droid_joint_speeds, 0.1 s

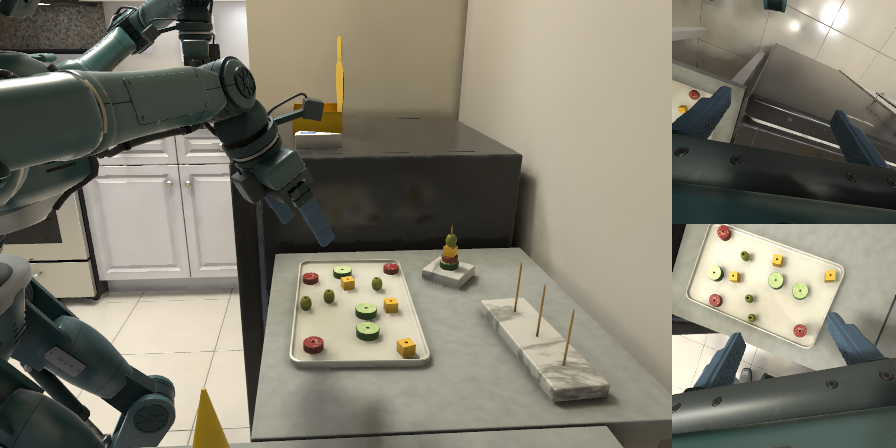R joints 114 65 -106 122 -95 66 36, 466 -226 195, 45 20 -87, 39 -92 -1, 91. L joints 137 57 -103 119 125 -101 62, 329 229 308, 0 0 -100, 0 100 0, 110. Torso joints 340. Base. Camera 373 -856 430, 20 92 -35, 98 -21 0

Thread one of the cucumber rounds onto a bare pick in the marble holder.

[0.01, 0.01, 0.01, 0.03, 0.00, 0.01, 0.02, 0.17, 0.01, 0.02, 0.01, 0.02, 0.01, -0.01, 0.01, 0.00, 0.000, 0.115, -0.038, 0.45]
